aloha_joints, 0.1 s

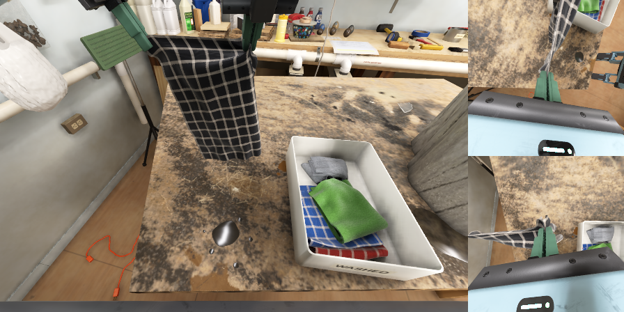R joints 144 15 -87 79 -89 88 -121, 582 -30 383, 50 7 -86, 12 -99 -2, 3. L joints 133 27 -72 57 111 -105 -49, 591 177 380, 0 -42 -91, -100 -1 0, 2. Torso joints 425. Base. Head 0 47. Camera 184 0 484, 68 0 -73, 0 -100 0
[2.314, 0.475, -1.256, 0.987, 1.941, -1.841, -0.855, 0.02, 2.514, 0.262, -1.525, 1.385, -1.562, 1.543, -2.114, 0.03, 0.425, 0.000, 0.000, 0.000, 0.000, 0.821]

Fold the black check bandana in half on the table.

[2.313, 0.478, -1.255, 0.988, 1.942, -1.841, -0.857, 0.00, 2.514, 0.263, -1.527, 1.385, -1.562, 1.547, -2.116, 0.01, 0.425, 0.000, 0.000, 0.000, 0.000, 0.823]
